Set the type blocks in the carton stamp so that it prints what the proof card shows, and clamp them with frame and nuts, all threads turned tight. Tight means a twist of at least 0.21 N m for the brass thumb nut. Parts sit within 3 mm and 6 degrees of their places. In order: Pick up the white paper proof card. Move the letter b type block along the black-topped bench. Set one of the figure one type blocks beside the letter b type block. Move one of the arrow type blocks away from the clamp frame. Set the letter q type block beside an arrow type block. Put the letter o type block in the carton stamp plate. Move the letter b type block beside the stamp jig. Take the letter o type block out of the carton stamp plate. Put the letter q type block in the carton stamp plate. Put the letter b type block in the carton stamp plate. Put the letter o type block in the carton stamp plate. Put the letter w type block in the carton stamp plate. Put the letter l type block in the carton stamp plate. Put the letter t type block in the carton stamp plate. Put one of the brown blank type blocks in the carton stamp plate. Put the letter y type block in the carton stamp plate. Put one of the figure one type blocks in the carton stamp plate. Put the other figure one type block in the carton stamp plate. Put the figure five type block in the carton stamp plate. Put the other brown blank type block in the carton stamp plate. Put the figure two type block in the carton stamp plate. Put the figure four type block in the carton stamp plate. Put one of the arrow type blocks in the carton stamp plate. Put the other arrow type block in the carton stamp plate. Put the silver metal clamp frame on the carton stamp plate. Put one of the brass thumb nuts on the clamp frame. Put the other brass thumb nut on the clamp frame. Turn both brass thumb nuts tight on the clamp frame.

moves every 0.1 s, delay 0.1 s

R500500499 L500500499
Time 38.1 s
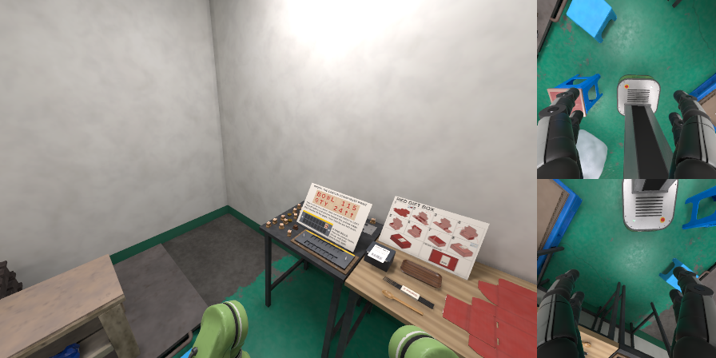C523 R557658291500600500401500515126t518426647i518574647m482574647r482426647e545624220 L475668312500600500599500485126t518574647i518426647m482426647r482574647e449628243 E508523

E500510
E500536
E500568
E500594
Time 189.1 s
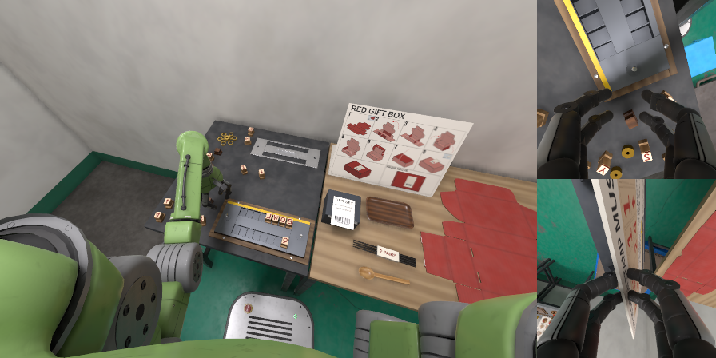C555 R660606192534593485501516599000t519493646i518507646m482507646r482494646e582597222 L444661340510599488431498428040t518528646i518472647m482473647r482528646e446611271 E508555

L441503486498513497500
L445506488498512497500
L458509491498509498500
L473510494499506499500
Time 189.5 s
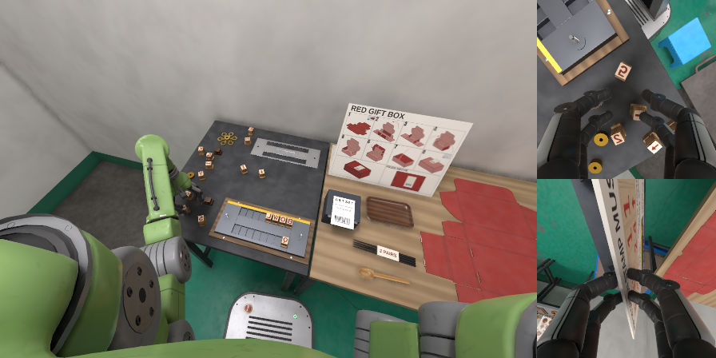C555 R660606193534593485501516599000t519493646i518507646m482507646r482494646e583597222 L422664335513598484419501441040t518528646i518472647m482473647r482528646e440612274 E508555

L486506497e497501501
L495502498500501501500
L499500499
hold
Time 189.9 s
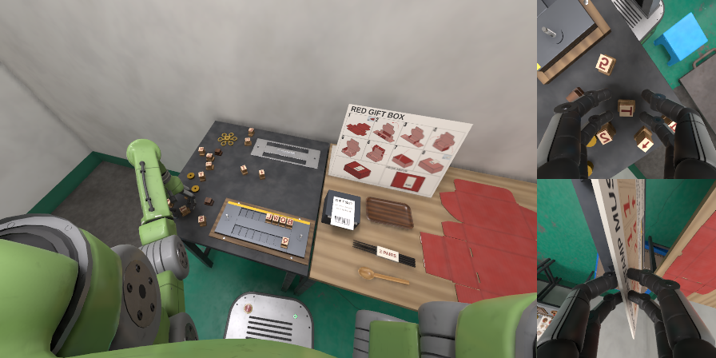C555 R660607193534593485501516599000t519493646i518507646m482507646r482494646e582598222 L418666334512598483418500443040t518528646i518472647m482473647r482528646e439613274 E508555

hold
hold
L499508500t500496500i500504500m500504500r500496500
L499515499500501500500i500506499m500506499e501505499
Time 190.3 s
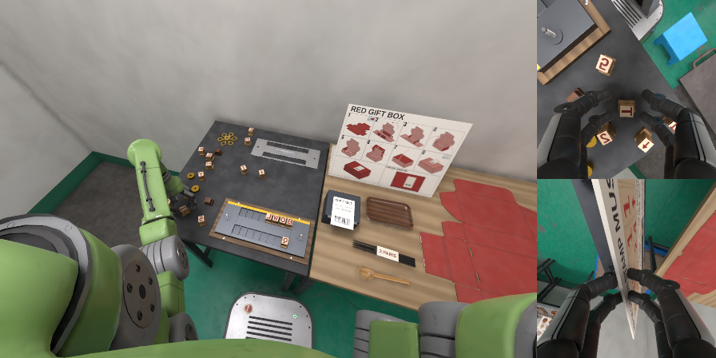C555 R660607193534593485501516599000t519493646i518507646m482507646r482494646e582598222 L418667334512598483418500443039t518527646i518472647m482473647r482527646e439613274 E508555

L499515499t500499500i500502500m500502500r500499500e501503498
L499511499t500499500i500503499m500503499r500498500
L499506499t500493499i500510498m500509498r500491498
Lt500499500i500502500m500502500r500498500
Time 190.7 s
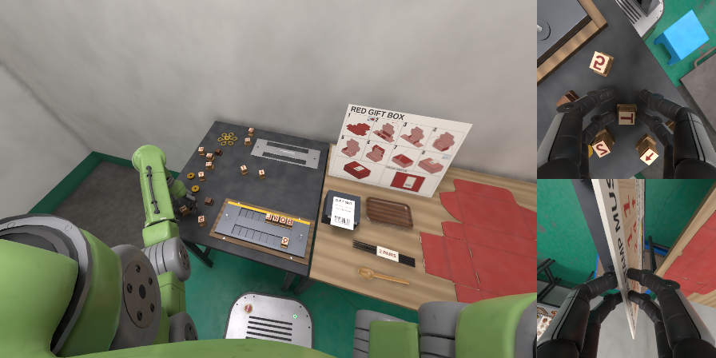C555 R660607193534593485501516599000t519493646i518507646m482507646r482494646e582598222 L418672334512598483417500444033t518525646i518476646m482477646r482525646e439615273 E508555

Lt500495498i500508498m500507498r500492498
Lt500503500i500495501m500495501r500504501
Lt500499501i500500501m500500501r500500501
Lt500498502i500501502m500497502r500503502
Lt500497501i500503501m500498501r500502501
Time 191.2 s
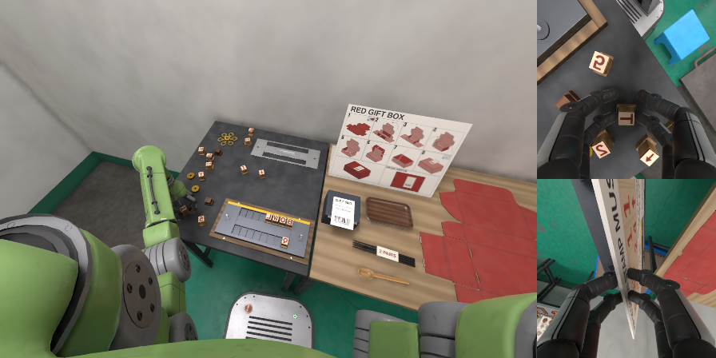C555 R660607193534593485501516599000t519493646i518507646m482507646r482494646e582598222 L418672334511598483417500444026t518522646i518479646m482479646r482521646e439615273 E508555

Lt500495500i500504500
Lt500496498i500505498m500507498r500493498
Lt500489496i500516494m500519494r500481494
Lt500499500i500501500m500505500r500495500
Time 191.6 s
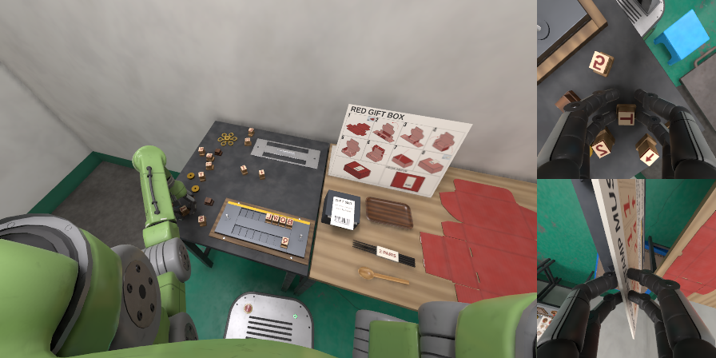C555 R660607193534593485501516599000t519493646i518507646m482507646r482494646e582598222 L418672334511598483417500444018t518517646i518483646m482479647r482522647e439615273 E508555

Lt500500501i500501500m500503499r500498499
Rt499524484 L499499500t500495498i500507497m500514495r500486495
L499491500t500487494i500518491m500523490r500477490
L500481500t500490495i500514493m500519492r500481492
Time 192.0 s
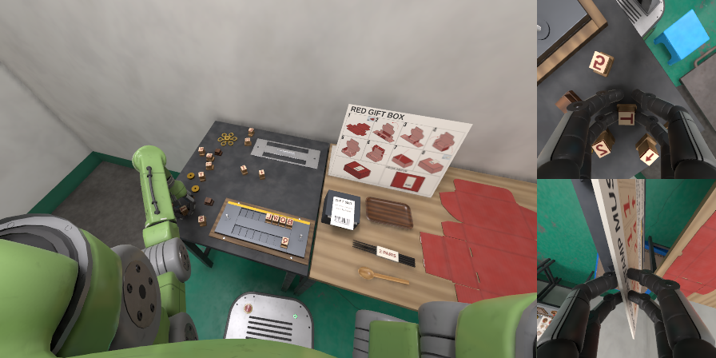C555 R660607193534593485501516599000t519493646i518507646m482507646r482494646e582598222 L418672334511598483417500444008t518513645i518489644m482482646r482519646e439615273 E508555

L508471502501505498500t500508504i500489505m500501501r500498501
L520466505503513497500t500508504
L538476510506524496500r500497501
L553491514508533495500m500503500
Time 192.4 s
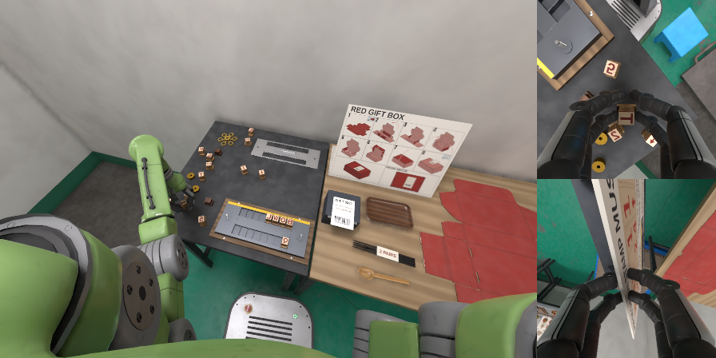C555 R660607193534593485501516599000t518493645i518507646m482507646r482494646e583598222 L425659336511598485410504456011t518515646i518488646m482481647r482519647e442608272 E508555

L560498516509537494500m500504499r500495499
L561500516510539494500i500499500m500505499r500495499
L561500513510540495500
L560500506511542496500m500506499r500495499
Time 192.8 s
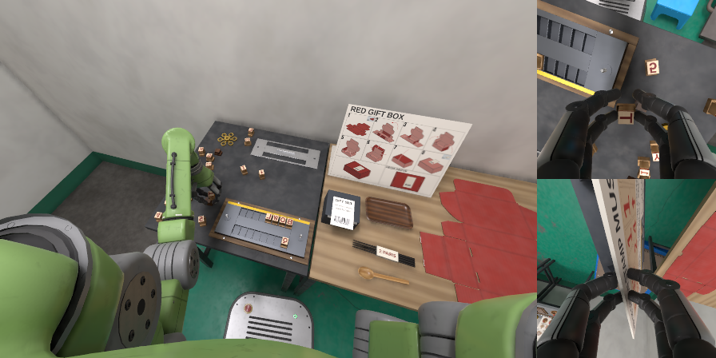C555 R660607193534593485501516599000t518493645i518507646m482507646r482494646e582598222 L451658342512599492402513513015t518516647i518485647m482481648r482518648e448612272 E508555

L554499487512546496500m500506498r500494498
L547500467513549497500m500507498
L543499455513550498500m500507497r500493498
L540499450513551500500
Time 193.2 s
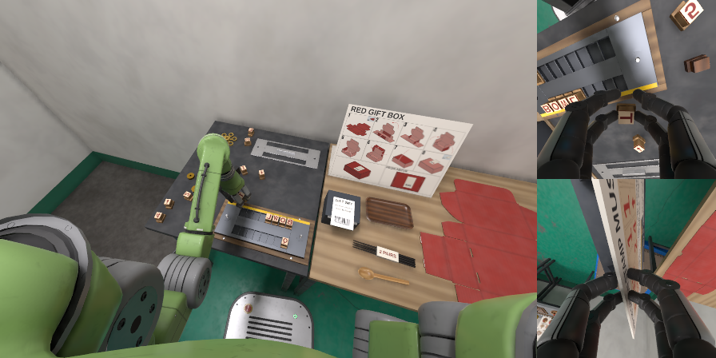C555 R660607192534593484501516599000t518493645i518507646m482507646r482494646e582598221 L472658337512599500428509568015t518516647i518484647m482482648r482518648e451618264 E508555

L539501450513551501500m500507497r500493497
L538502452512550502500m500508497r500492497
L533504459510543503500
L525508468508533503500r500492497
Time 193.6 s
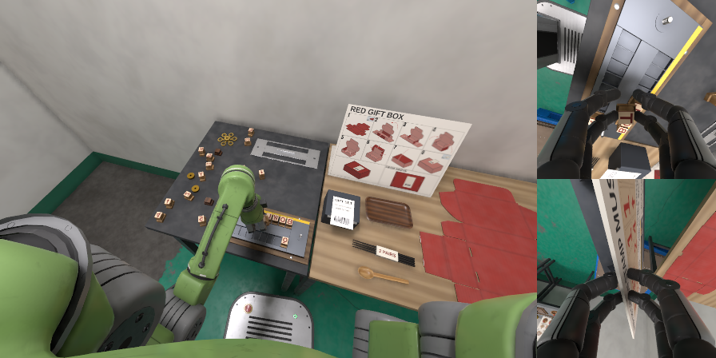C555 R660607193534593485501516599000t518493645i518507646m482507646r482494646e582598222 L492658314514598512503488599015t518516647i518484647m482482647r482518647e445627245 E508555

L515518481504519501500m500509497r500491497
L506525493
L501518499500501499500e498510498
Lm500510497
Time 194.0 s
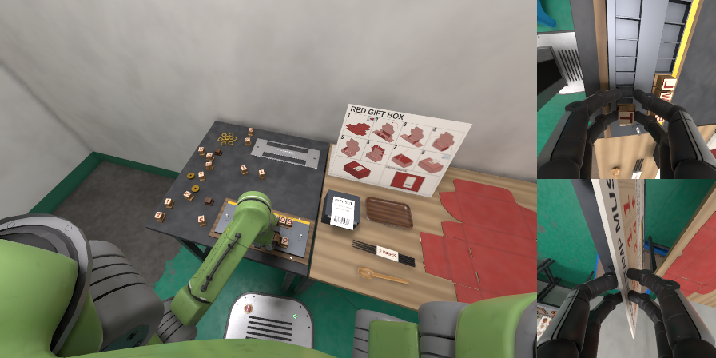C555 R660607193534593485501516599000t518493645i518507646m482507646r482494646e582598222 L497665307515598514526483595015t518516647i518484647m482482647r482518647e442630243 E508555

Lr500490497
Lr500490496
Lm500511496
Lr500489496
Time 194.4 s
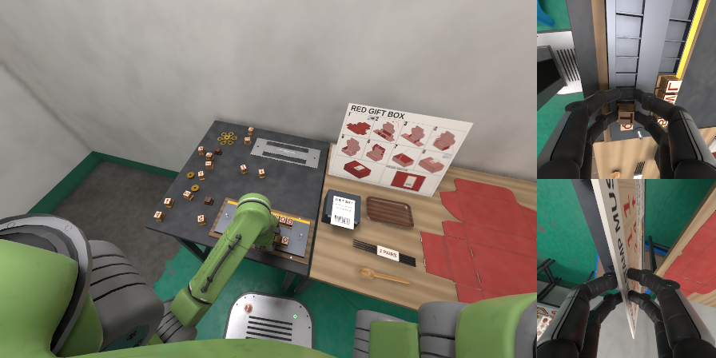C555 R660606193534593485501516599000t518493645i518507646m482507646r482494646e582597222 L498665307515598514526482595015t518516647i518484647m482482647r482518647e442631242 E508555

hold
Lm500512496
Lr500489496
L500503500r500488496
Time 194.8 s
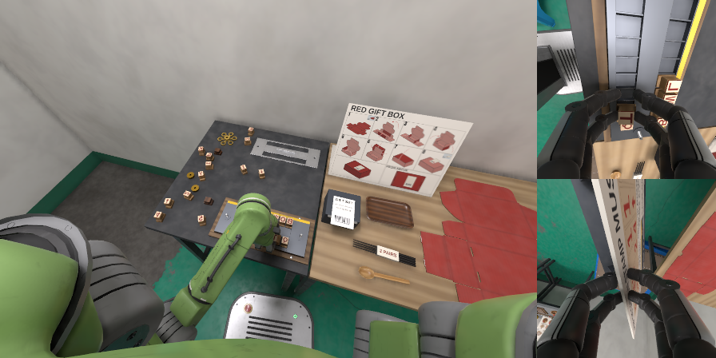C555 R660606193534593485501516599000t518493645i518507646m482507646r482494646e582597222 L498665307515598514526482595015t518516647i518484647m482482647r482518647e442631242 E508555

L501506500500501500500m500513496
L500505500
L498504498
L499502498501499505500m500513495r500487496
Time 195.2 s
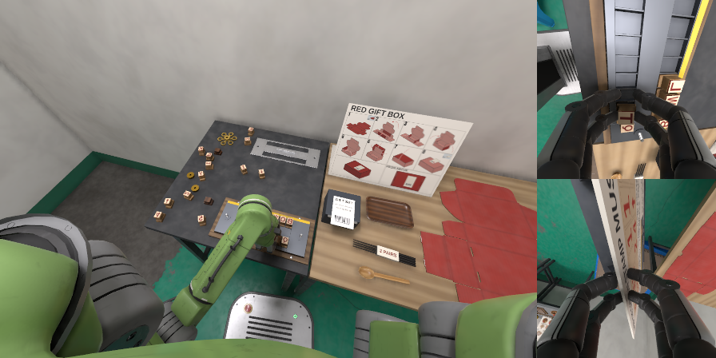C555 R660606193534593485501516599000t518493645i518507646m482507646r482494646e582597222 L498667307515598514527482595015t518516647i518484647m482482647r482518647e442632242 E508555

L501501498502499511500m500514495r500487495
L504501500498500515500r500486495
L505501502494500517500
L505502504493500517500
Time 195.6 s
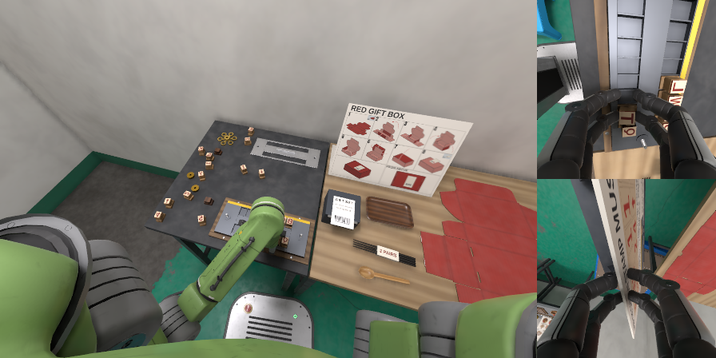C555 R660606193534593485501516599000t518493645i518507646m482507646r482494646e582597222 L499668306498599513529488595015t518516647i518484647m482484647r482519647e448629250 E508555

Rt500524486 L505502504494500514500m500513495r500484495
L503501502497500508500e513487511
Lr500484494
Lr500484494
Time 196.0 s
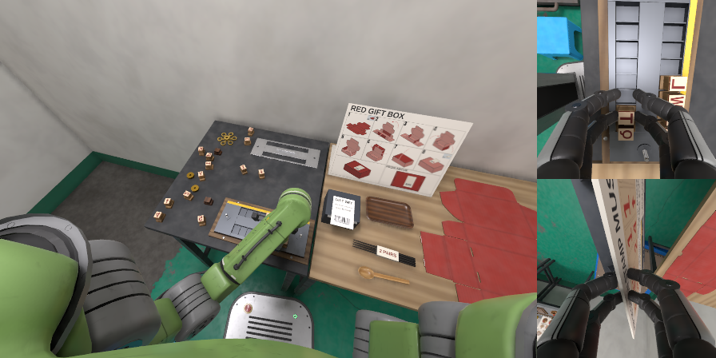C555 R659607193534593485501516599000t518493646i518507646m482507646r482494646e582598222 L501669307480598506530500595015t518516647i518484647m482483647r482517647e454624255 E508555

L499501500
Lm500515495
Lr500483494
Lt500503500i500497500m500513495r500486495
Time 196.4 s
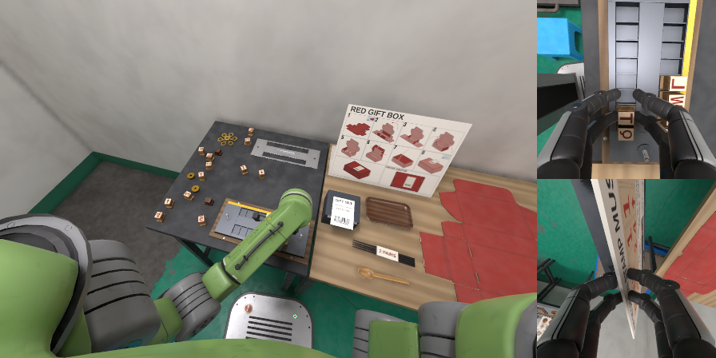C555 R660607193534593485501516599000t518493646i518507646m482507646r482494646e582598222 L501669308481598507530500595015t518516647i518484647m482483647r482517647e455624255 E508555

Lt500508500i500492500m500506496r500492496
Lt500512500i500488500m500501496r500498496
Lm500499496r500500496
Lm500498498r500502498
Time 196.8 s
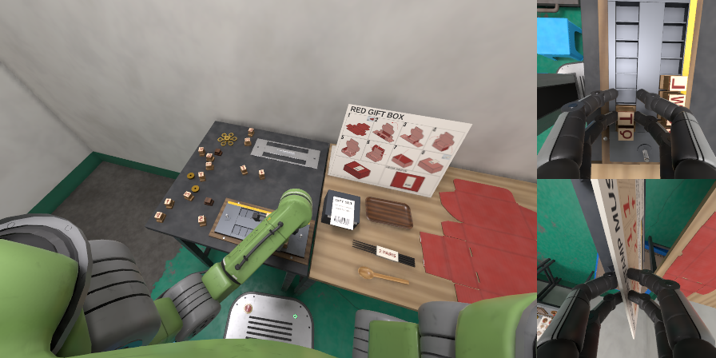C555 R660607193534593485501516599000t518493646i518507646m482507646r482494646e582598222 L501669307481598506530500595033t518525647i518476647m482481645r482518645e455625255 E508555

Lm500497499r500503499
Lm500496501r500505501
Lm500494502r500507502
L499498500m500494503r500507503
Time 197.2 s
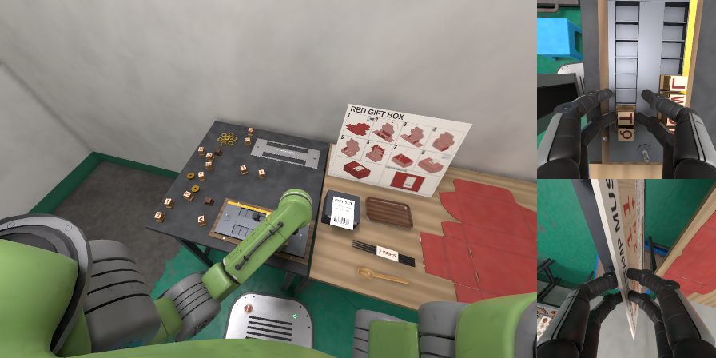C555 R660607193534593485501516599000t518493646i518507646m482507646r482494646e582598222 L501669307481598507530500595040t518528647i518472647m482478644r482521644e455625255 E508555

L499490500
L497482501500499500500r500503501
L486483510501491498500
L473488522502482496500
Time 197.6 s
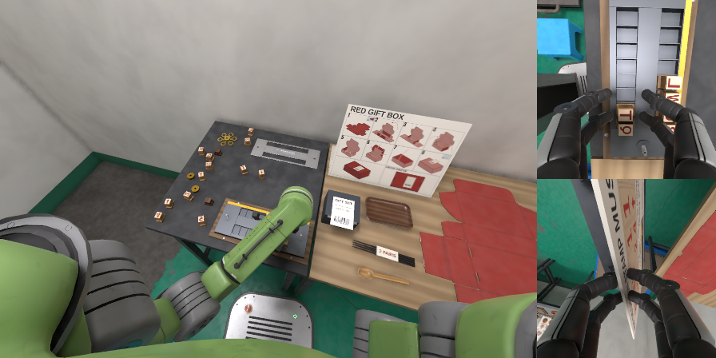C555 R660607193534593485501516599000t518493646i518507646m482507646r482494646e582598222 L500664308481598507528499596040t518528647i518472647m482473646r482527646e454621255 E508555

L462493532503474495500
L456498538504470495500
L453500540504468495500
L453500540503467496500
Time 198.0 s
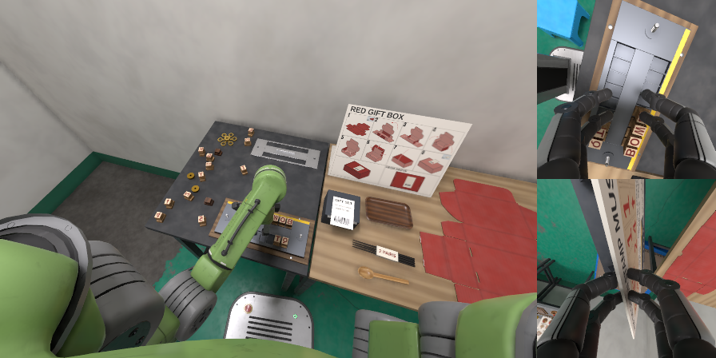C555 R660607193534593485501516599000t518493646i518507646m482507646r482494646e582598222 L486662321486599504494495600040t518528647i518472647m482473647r482528646e453621257 E508555

L453500540503467496500
L453500540503467496500
L452500539503466496500
L450500536502465496500
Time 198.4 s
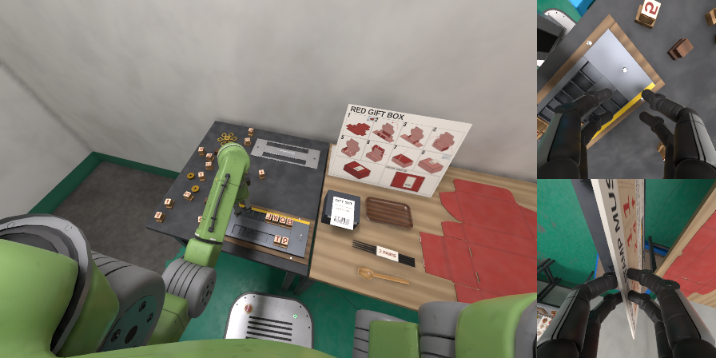C555 R660607193534593485501516599000t518493646i518507646m482507646r482494646e582598222 L464662340493600501441495580040t518528647i518472647m482473647r482528646e452619269 E508555

L448503527502464496500
L449507518501465496500
L460511509501472497500
L473512504501482499500
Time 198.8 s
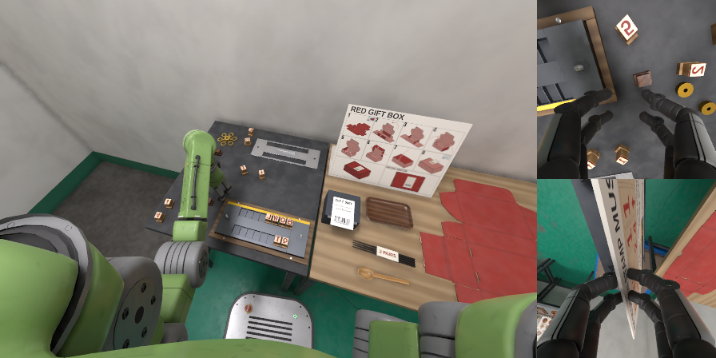C555 R660607192534593485501516599000t518493646i518507646m482507646r482494646e582598222 L443664351499600499408500540040t518528647i518472647m482473647r482528646e447618276 E508555

L486508501501491500500
hold
Le500491499
Re500500501 L499499500500500500500e501491499
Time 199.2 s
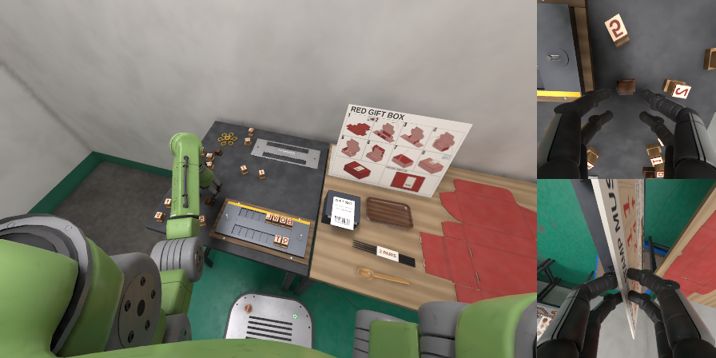C555 R660607192534593485501516599000t518493646i518507646m482507646r482494646e582598222 L438667352500600500404500528040t518528647i518472647m482473647r482528646e446618276 E508555

L499500499
hold
hold
hold
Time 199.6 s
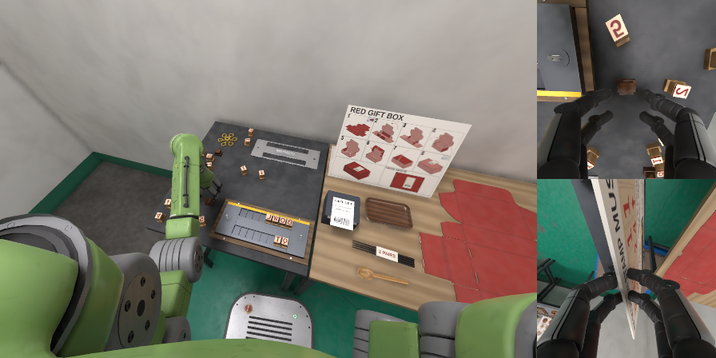C555 R660608193534593485501516599000t518493646i518507646m482507646r482494646e582599222 L438668352500600500404500528040t518528647i518472647m482473647r482528646e446617276 E508555

L500509500500498500500t500498500i500501500r500499500
L500518500500497500500t500492498i500510498m500510498r500490498
L499518499t500497500i500502500m500502500r500498500
L498513499t500495499i500507499m500507499r500494499
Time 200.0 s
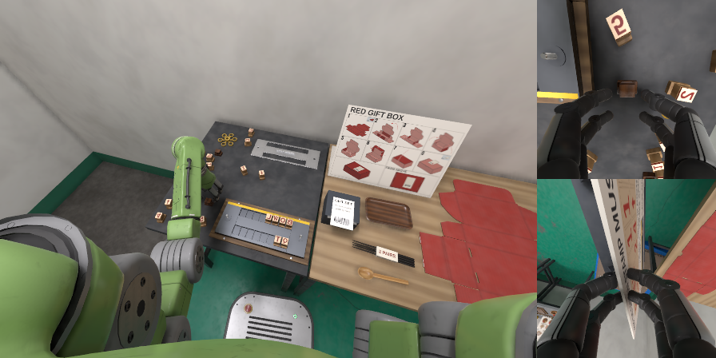C555 R660608193534593485501516599000t518493646i518507646m482507646r482494646e582599222 L439673352500600500403500526032t518524646i518476646m482476646r482524646e446619276 E508555

L499507500t500488497i500516495m500516495r500484495
Lt500501501i500499501m500499501r500501501
Lt500504501
Lt500506501i500493502m500490503
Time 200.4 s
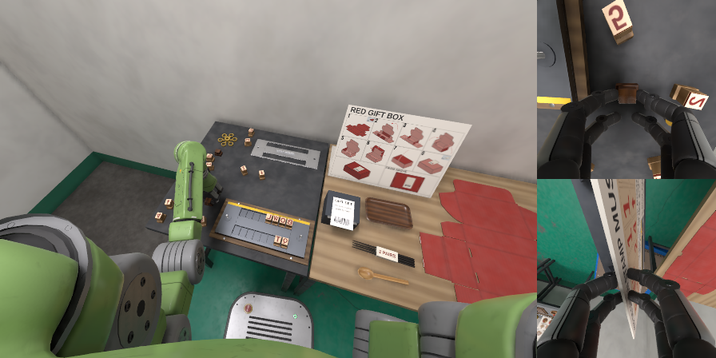C555 R660608192534593485501516599000t518493646i518507646m482507646r482494646e582599222 L439676352500600500403500526023t518520646i518481646m482484645r482517645e446620276 E508555

Lt500498501i500501501m500501501r500499501
L498500499t500491500i500505500m500505500r500495500
Lt500489500
Lt500494500i500506500m500505500r500495500
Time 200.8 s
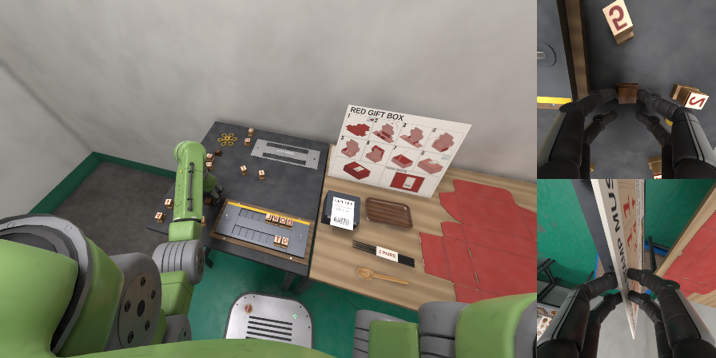C555 R660608193534593485501516599000t518493646i518507646m482507646r482494646e582599222 L438676352500600500403500526023t518518647i518480647m482481647r482519647e446620275 E508555

Lt500500499i500501500m500505500r500495500
Lt500497499i500503499m500501500r500499500
Lt500491497i500510496m500507497r500493497
Lt500486495i500517493m500513494r500487494
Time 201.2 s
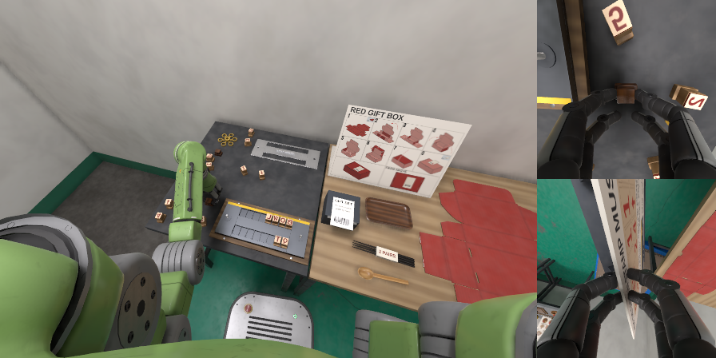C555 R660608193534593485501516599000t518493646i518507646m482507646r482494646e582599222 L439675352500600500403500526021t518517647i518480647m482485647r482515647e446620275 E508555

L499498500t500484494i500523491m500518492r500483492
L499490500m500513494
L501480499500498500500r500491496
L510470499500493499500i500524490
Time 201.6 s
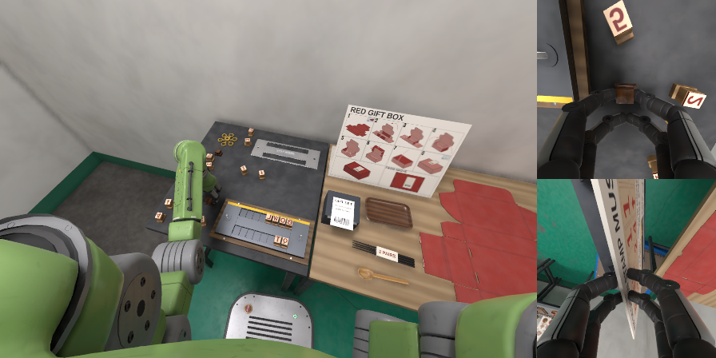C555 R660608192534593485501516599000t518493646i518507646m482507646r482494646e582599222 L439672352500600500403500525019t518514647i518480647m482495642r482506642e446618275 E508555

L522466499500485497500
L540476498500473494500
Rt501525485i500464476 L556491495500462491500e510494491
L558498486498454489500e509505482
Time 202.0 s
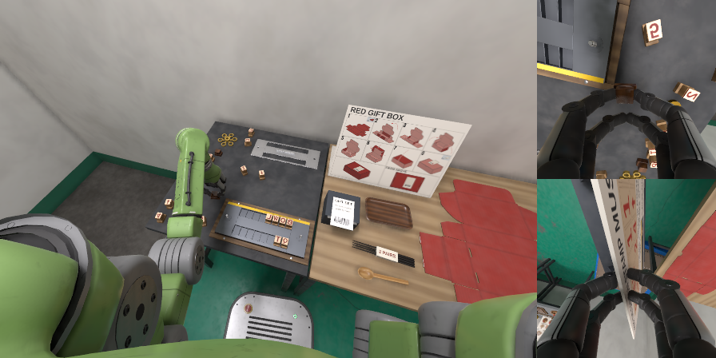C555 R660608193534593485501516599000t518493646i518507646m482507646r482494646e582599222 L449662351504600502400504502019t518514647i518480647m482495642r482506642e448612275 E508555

L552499475496449487500e505510473
L544500466494447485500e501512464
L538501463493448485500
L532503466492455487500
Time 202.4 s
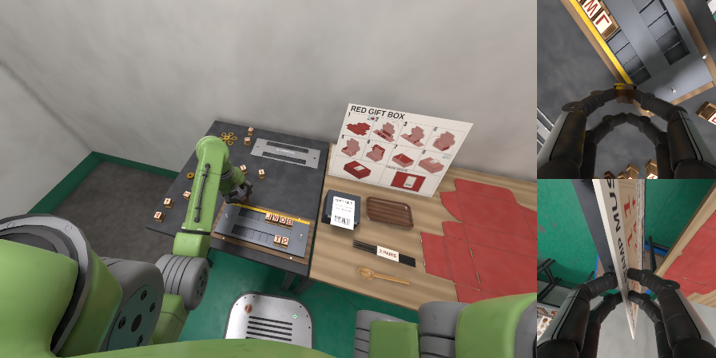C555 R660606193534593485501516599000t519493646i518507646m482507646r482494646e582597221 L473659341519598506427518434019t518514647i518480647m482495642r482506642e450614263 E508555

L525507473492466489500
L515518485495481493500
L507525495498493497500
L501518499
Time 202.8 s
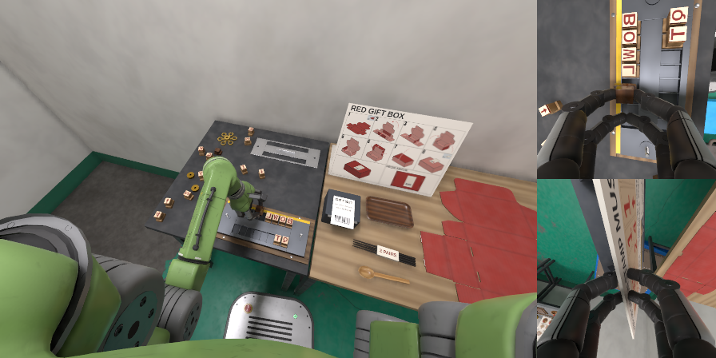C555 R660606193534593485501516599000t519493646i518507646m482507646r482494646e582597222 L485664331529595509473517405019t518514647i518480647m482495642r482506642e449616251 E508555

hold
hold
hold
hold
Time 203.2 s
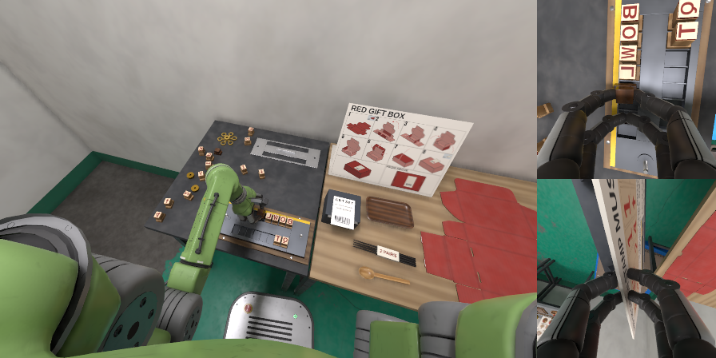C555 R660606193534593485501516599000t519493646i518507646m482507646r482494646e583597222 L485667330530595509473517405019t518514647i518480647m482495642r482506642e449616250 E508555

L499500500
hold
hold
L500504498501500500500
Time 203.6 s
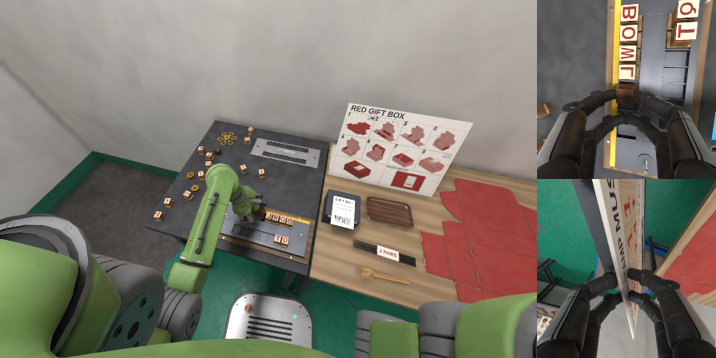C555 R660606193534593485501516599000t519493646i518507646m482507646r482494646e582597222 L485667330530595509473517405019t518514647i518480647m482495642r482506642e449616250 E508555

L500507497
Re500498500 L499506497e499508496
L498503497501500501500
L498502498502500505500
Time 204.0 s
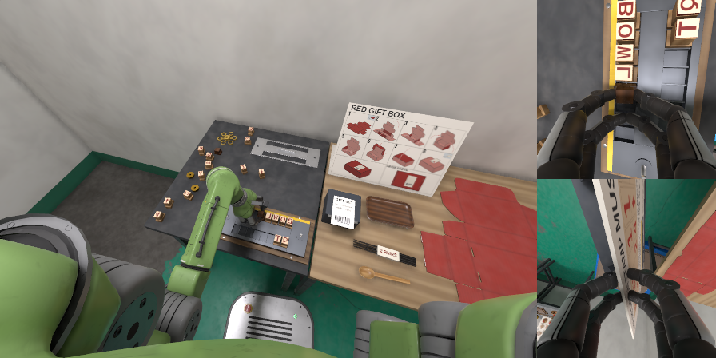C555 R660605193534593485501516599000t519493646i518507646m482507646r482494646e582596222 L485669329529595510473519405019t518514647i518479647m482495642r482506642e448618248 E508555

L499501498501499509500
L501501499497499513500
L502502501493500515500
L502503503492501515500t500488495i500524490m500507497r500492497
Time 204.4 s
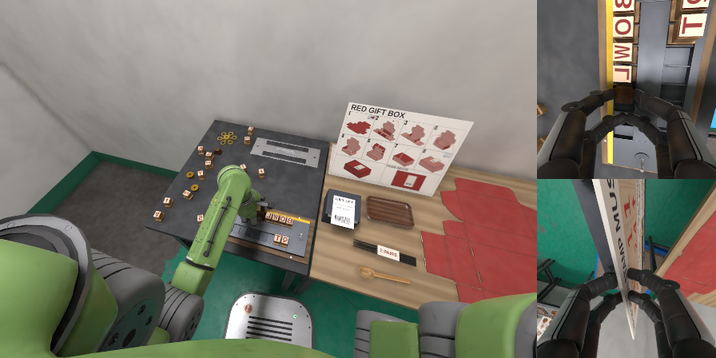C555 R660605193534593485501516599000t519493646i518507646m482507646r482494646e582596222 L486669329515599509472513405019t518513646i518479647m482495642r482506642e449617251 E508555

L501503503493500513500
L501501502496500507500
L500500501499500502500
hold
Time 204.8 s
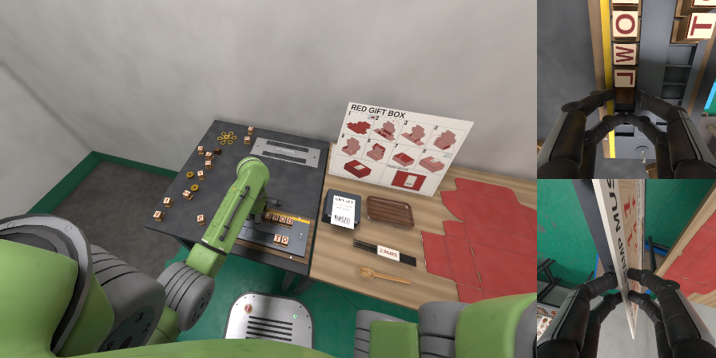C555 R660605193534593485501516599000t519493646i518507646m482507646r482494646e582596222 L487670330500600501470501405019t519514647i518479647m482494643r482506643e453614260 E508555

L499500500
Lt500488495i500523491m500507497r500493497
hold
Lt500491497i500517494m500505498r500495498
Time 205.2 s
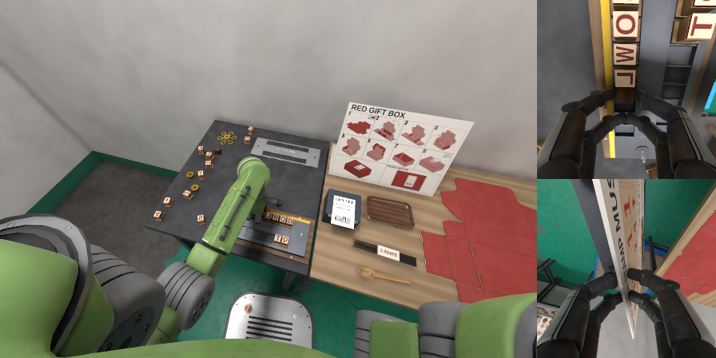C555 R660605193534593485501516599000t519493646i518507646m482507646r482494646e582596222 L487670330500600501470501405019t519514647i518479647m482494643r482506643e453614260 E508555

Lt500497499i500506498m500502499r500498499
Lt500501500i500499500m500499500r500501500
Li500498500m500499500r500501500
Lt500501500i500498500m500498500r500502500
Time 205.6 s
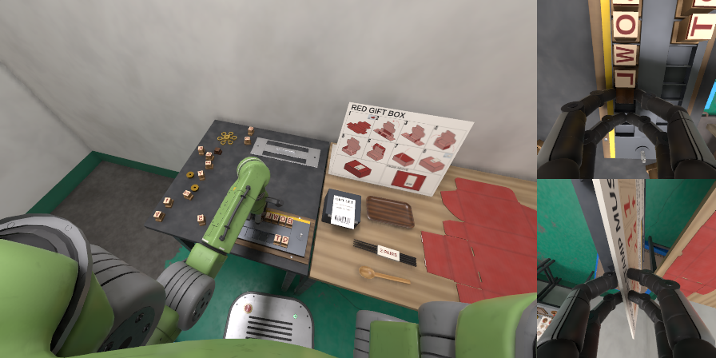C555 R660605193534593485501516599000t519493646i518507646m482507646r482494646e582596222 L487670330500600501470501405021t519516647i518478647m482493643r482507643e453614260 E508555

Lt500502500i500497500m500498500r500502500
Lt500506500i500495500m500492501r500508501
Lt500513499i500490499m500484502r500516502
Lt500510500i500493500m500484503r500516503
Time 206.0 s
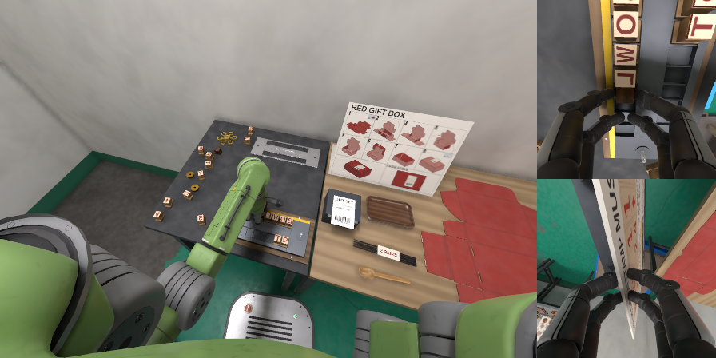C555 R660605193534593485501516599000t519493646i518507646m482507646r482494646e582596222 L487670330500600501470501405033t519522647i518473647m482486644r482514644e453614260 E508555

Li500497499m500487502r500513502
Lt500501500i500502500
Lm500496501r500504501
L499498499
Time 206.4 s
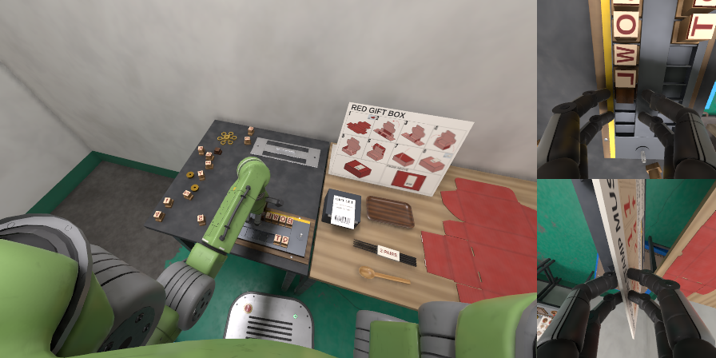C555 R660605193534593485501516599000t519493646i518507646m482507646r482494646e582596222 L487670330500600501470501405041t519528647i518471647m482473646r482527646e453614260 E508555

Rt499524485r500537473 L499491499
L497483501
L487479509500497500500
L474481517500494500500
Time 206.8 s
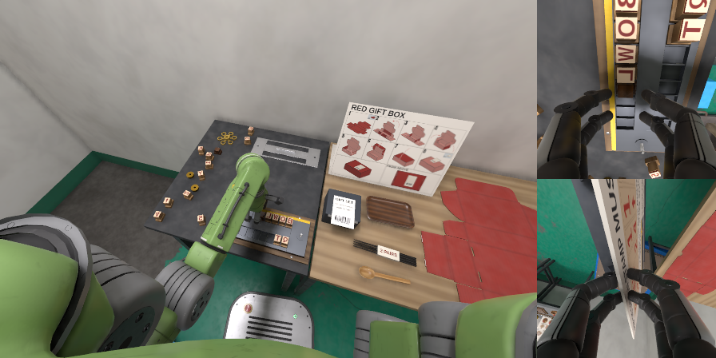C555 R660605193534593485501516599000t518493646i518507646m482507646r482494646e582596222 L486665330500600501471501404040t519528647i518472647m482472647r482528647e453612260 E508555

L461489526499491500500
L451497533499489500500
L448500536500488500500
L447500537501488500500
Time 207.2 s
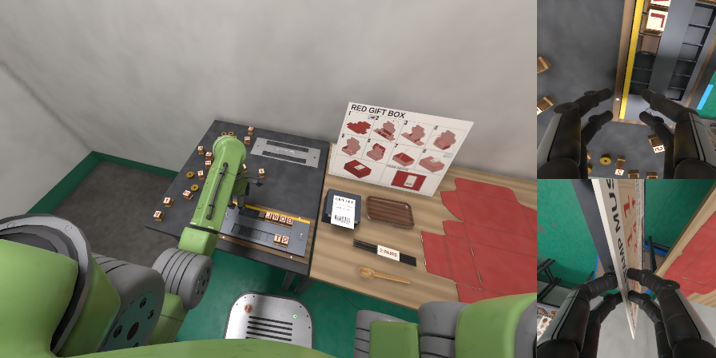C555 R660605193534593485501516599000t518493646i518507646m482507646r482494646e582596222 L468661343500600500485500401040t519528647i518472647m482472647r482528647e453609267 E508555

L447500536501488501500
L447500535500488501500
L447500535501488500500
L448501536501488500500
